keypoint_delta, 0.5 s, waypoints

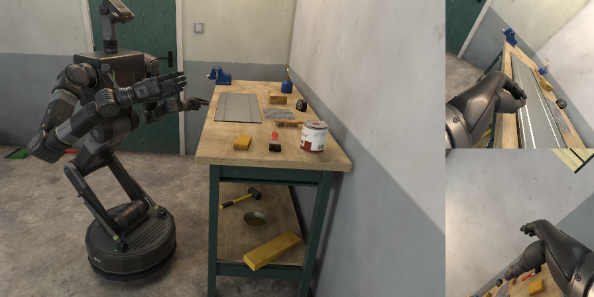R -172 222 1029, 61 -9 79, 73 -33 -60, 96, tips 15 -12 123, 21 106 124, 4 106 125, -13 107 122, -28 104 102. L -75 481 1621, 98 15 16, 16 -2 -99, 0, tips 15 -41 124, 23 -50 125, 6 -50 125, -10 -41 61, -21 -40 55. Camera 1210, 1 42 91, 100 -3 0

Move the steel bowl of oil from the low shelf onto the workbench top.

R499500501501499499501500499i500500500m500500500r500500500l500500500 L462579530480567501478569500t500496499i500503499m500501499r500500500l500500500
